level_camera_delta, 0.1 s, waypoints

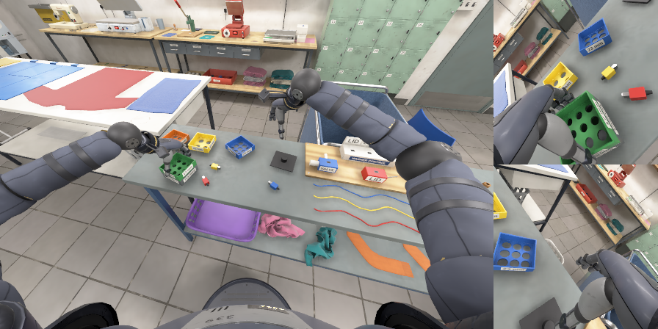R 114 374 524, 1 100 0, -19 1 98, 96, tips 15 -12 123, 21 106 124, 4 106 125, -13 107 122, -28 104 102. L -261 472 420, -4 100 -2, -47 -4 -88, 92, tips 15 10 124, 21 -97 125, 4 -98 125, -12 -98 122, -27 -91 108. Camera 1388, 0 75 66, 100 0 0

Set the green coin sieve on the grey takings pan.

L500500500500500500485t500489502i500506500m500504500r500502500
